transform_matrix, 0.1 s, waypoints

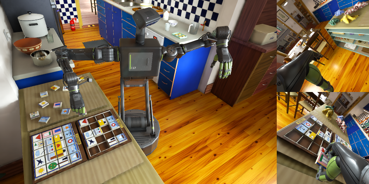R 373 -380 55, -1 0 -100, 94 34 -1, 27, tips 17 19 107, 17 76 108, 7 45 63, -10 43 56, -22 42 51. L 325 430 311, 0 0 -100, -100 0 0, 96, tips 15 12 123, 21 -106 124, 4 -106 125, -13 -107 122, -28 -104 102. Base. Camera 1125 -138 813, -77 10 -62, 10 99 4
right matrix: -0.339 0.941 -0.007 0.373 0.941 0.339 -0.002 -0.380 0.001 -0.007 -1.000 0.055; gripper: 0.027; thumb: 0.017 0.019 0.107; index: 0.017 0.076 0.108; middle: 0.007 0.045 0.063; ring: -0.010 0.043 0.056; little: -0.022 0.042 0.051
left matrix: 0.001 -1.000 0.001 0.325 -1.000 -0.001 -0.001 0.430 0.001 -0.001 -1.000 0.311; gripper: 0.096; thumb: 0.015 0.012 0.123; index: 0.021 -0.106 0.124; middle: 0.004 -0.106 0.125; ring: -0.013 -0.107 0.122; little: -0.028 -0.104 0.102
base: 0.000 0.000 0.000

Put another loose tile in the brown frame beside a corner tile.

right matrix: -0.387 0.922 0.000 0.399 0.922 0.387 0.001 -0.329 0.001 0.000 -1.000 0.047; gripper: 0.012; thumb: 0.018 0.031 0.104; index: 0.018 0.063 0.103; middle: 0.007 0.044 0.063; ring: -0.010 0.043 0.055; little: -0.021 0.041 0.051
left matrix: 0.001 -1.000 0.001 0.325 -1.000 -0.001 -0.001 0.429 0.001 -0.001 -1.000 0.312
base: -0.001 0.000 0.001
